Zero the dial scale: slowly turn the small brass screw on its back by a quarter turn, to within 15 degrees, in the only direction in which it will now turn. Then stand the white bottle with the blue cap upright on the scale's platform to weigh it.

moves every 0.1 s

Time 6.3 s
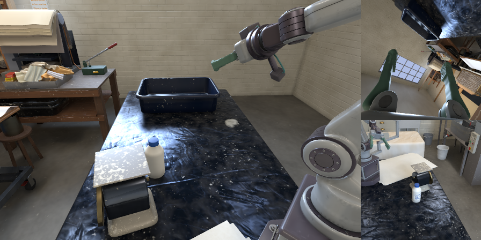C529 R535531393477542588412530463100

hold
R499501500498501503500
R498502500495504507500
R496503500490508515500
R493505499485512524500
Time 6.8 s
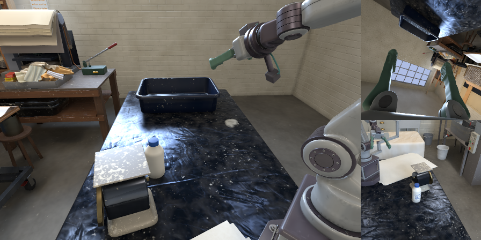C529 R534532393477548585406511469100

R491507497481515530500
R490508496478517533500
R490509495477519534500
R490510494476520533500
R490511494476520532500
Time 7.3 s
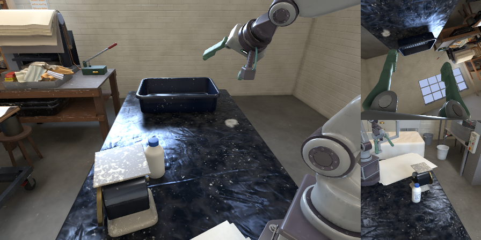C529 R529537391470565570415449512100

R490512494475521531500
R490513494474522530500
R490514494474522528500
R490515495473522527500
R490517496472523526500
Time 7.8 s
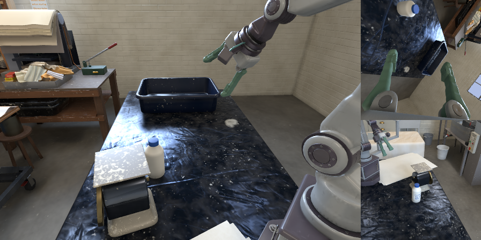C529 R524544388458576550466436569100

R489518498472523524500
R490519499471523523491
R490520499469524521500
R490521500469524520485
R490523502468523518500
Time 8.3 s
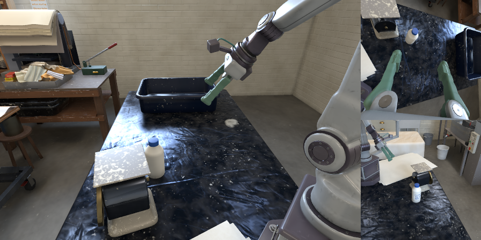C529 R518555388445579527524483596085

R490525502467523517493
R490527502467523516500
R491529502467522515493
R491531502466521513500
R491533501465520512493
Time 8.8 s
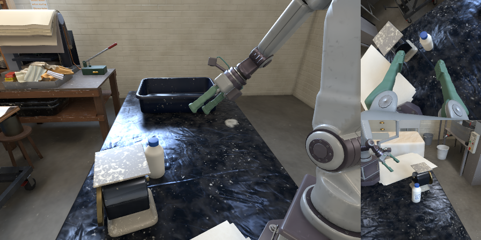C529 R513571389431572504556550566068

R490534500464519511500
R490535498464519510493
R490537495464518509500
R490538493463516509493
R489538490462515508500
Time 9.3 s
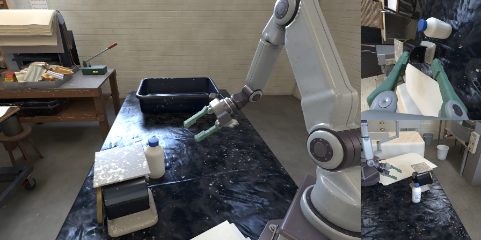C529 R507591386417554485555583497051

R488538487462513507493
R487536483462512507500
R486534481462511506500
R485532480462509506500
R484529478462507506500
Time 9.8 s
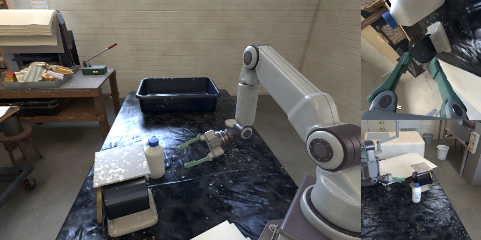C529 R500609376408528473539562431044

R483523479463505506500
R481517481464503507497
R480510485469501506497
R479503489477499505500
R480500492487499503500
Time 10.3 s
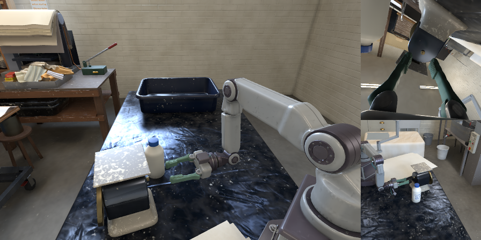C529 R490615368405503467532521408041

R483500494495500501500
R490499496
R496499499
hold
hold
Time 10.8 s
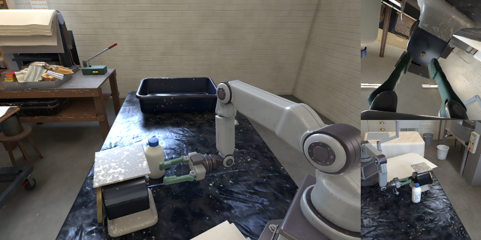C529 R485615367405500467532517407041

R500500500500500500497
R498500498
R495500495500500500490
R491499493
R488498491500500501493
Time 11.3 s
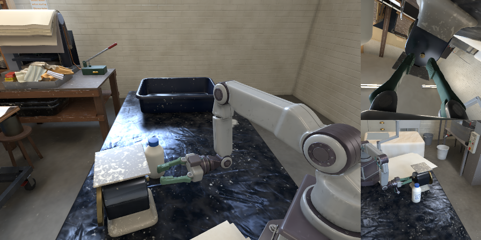C529 R482615364405500467532517407025

R486498491
R486499492
R488499495
R490500496
R491500497
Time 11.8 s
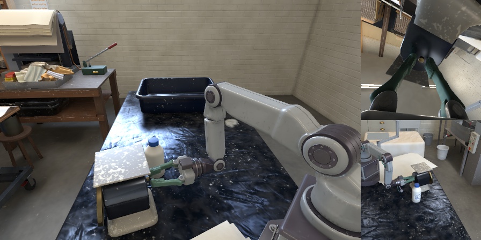C529 R476615361406500467532517407022

R492500497
R494500498
R496500499
R498500499
hold
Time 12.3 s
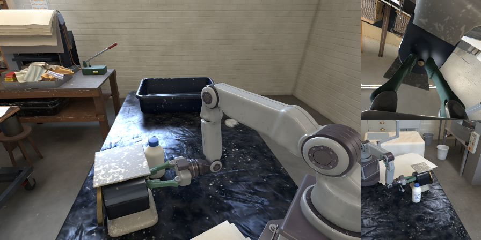C529 R473615360405500467532517407022

hold
R500500500500500500488
hold
hold
hold
hold
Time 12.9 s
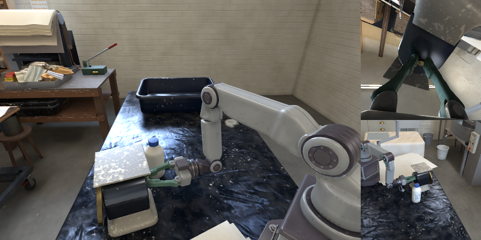C529 R473615360405500467532517407013

R500500501500500500496
hold
hold
R500500501502500501500
R500500501504500501500
R500500501508500502500
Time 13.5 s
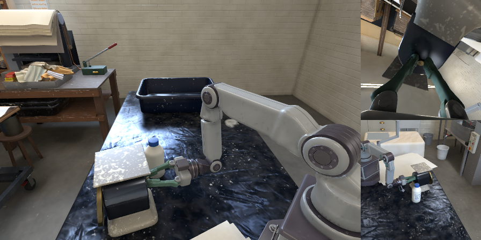C529 R473615360406500467532520407013

R500500501511500503500
R500500501512500504500
R500500501512500505500
R500500501512501505500
R500500501513501504500
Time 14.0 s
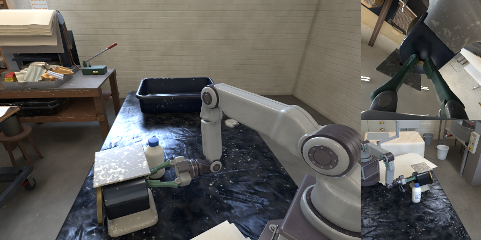C529 R473615360406499467529543415013

R500500501513500504500
R500500501512500504500
R500500501512500504500
R500500501513501504500
R500500501513501504500
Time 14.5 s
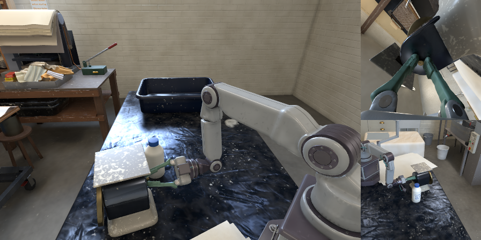C529 R474615360406500467525564427013

R500500501512500504500
R500500501512500504500
R500500501512500504500
R500500501512500504500
R500500501513501505500
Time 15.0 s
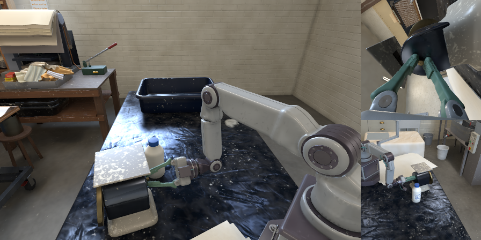C529 R474615360406500467520580443013

R500500501513501505500
R500500501512500504500
R500500501512500504500
R500500501512500504500
R500500501512501504500
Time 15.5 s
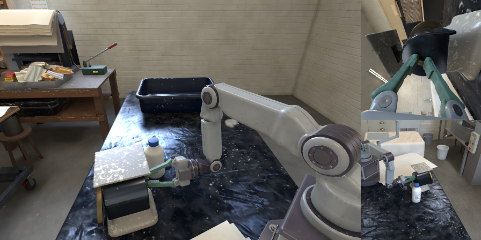C529 R474615360406500467513592462013

R500500501513501504500
R500500500513500504500
R500500500512500504500
R500500500512500504500
R500500500512500504500
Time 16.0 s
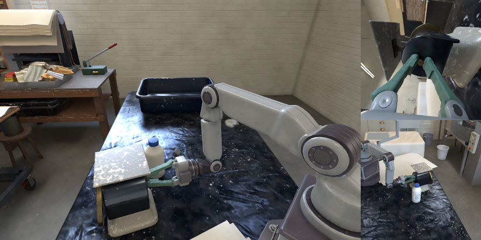C529 R474615360406500467505599484013

R500500500512500504500
R500500500512500504500
R500500500512500504500
R500500500512500504500
R500500500512500504500
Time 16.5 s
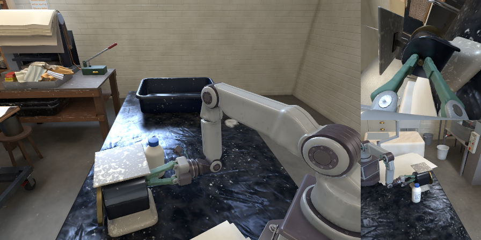C529 R474615360406500467497600507013

R500500500511500504500
R500500500509500503500
R500500500506500502500
hold
hold
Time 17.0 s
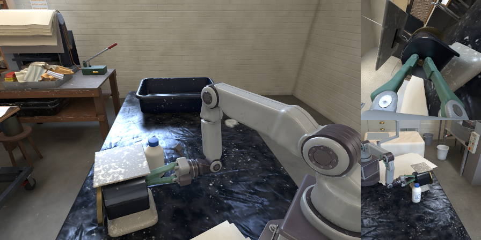C529 R474615360406500467493598518013

R500500500500500500513
hold
hold
hold
R500500501
R505500502
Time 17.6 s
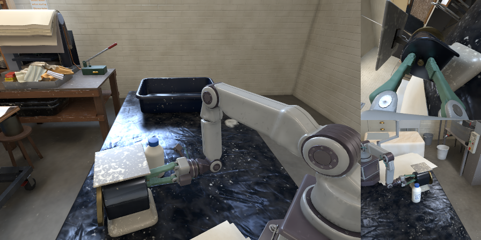C529 R474615360406500467493598518026

R512499504500500500504
R522499508502501498500
R528498511504501495500
R528494516509501489500
R525491519514502485519
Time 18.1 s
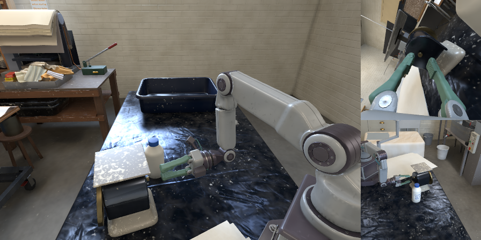C529 R486613366406514469505596528033

R521490522517502484500
R516490524518501484528
R512489526519500484500
R509489526520499484527
R505489525521497485500
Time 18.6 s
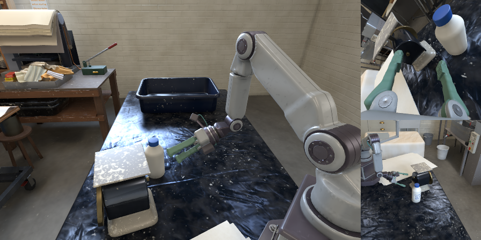C529 R494607380415550481530574560085

R502489524522495485522
R499488522522493485500
R496488520523492485500
R494490518524490485500
R492491515524489485500
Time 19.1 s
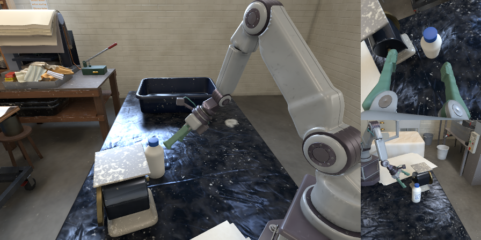C529 R492601391435576497533532589100

R490493513522488486500
R489494510520488488500
R490496507515491492500
R494498504509495495500
R497499502504498498500
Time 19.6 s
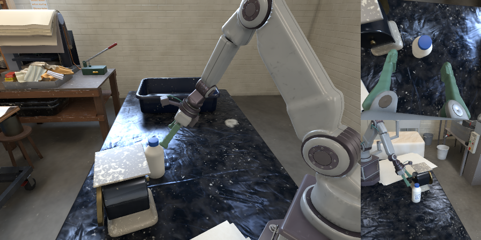C529 R488599395447585509520502598100

hold
R500500500500500500500
hold
hold
R498504500
R495510501
